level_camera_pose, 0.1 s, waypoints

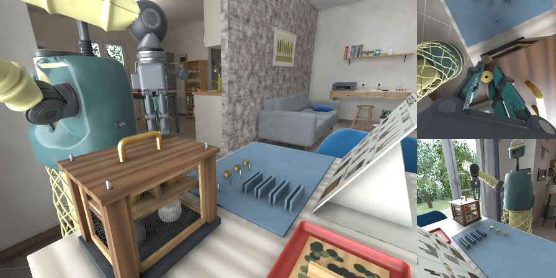R -126 113 486, 1 100 -1, 16 -1 -99, 21. Base. Camera 328, -1 29 96, 100 3 0
R468528371501600499516499401021 B500500500

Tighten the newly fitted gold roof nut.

R469528372500600499433499426012
